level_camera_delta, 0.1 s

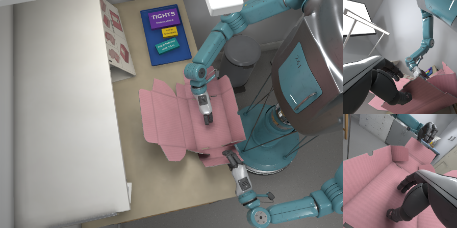R 134 1117 424, 17 99 -1, 14 -3 -99, 57, tips 16 11 124, 21 83 125, 4 83 125. L 192 1006 198, -33 61 72, 25 79 -55, 44, tips 15 -17 124, 21 -75 125, 4 -75 125. Base. Camera 1135, -2 94 35, 100 2 0

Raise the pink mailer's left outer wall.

R503511503500500499501t499499500i500500500m500501501 L483475543500513500497t499498499i500500500m500501499 B500500500
